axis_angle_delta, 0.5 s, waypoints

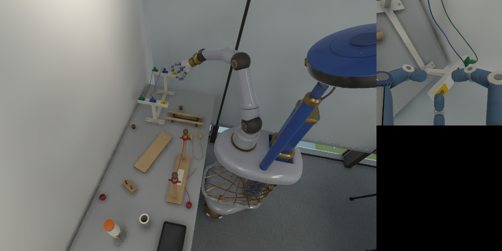R 586 -364 259, 71 4 -70, 43 -81 39, 45, tips 0 -30 133, 26 15 133, -27 15 132. Base. Camera 304 785 1175, 9 -62 -78, -98 -20 5

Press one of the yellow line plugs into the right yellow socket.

position: -9.3 12.0 -6.8; rotation: -0.43 0.58 0.69 34.7; gripper: 4.5; thumb: 0.0 0.0 0.0; index: 0.0 0.0 0.0; middle: 0.0 0.0 0.0
base: 0.0 0.0 0.0
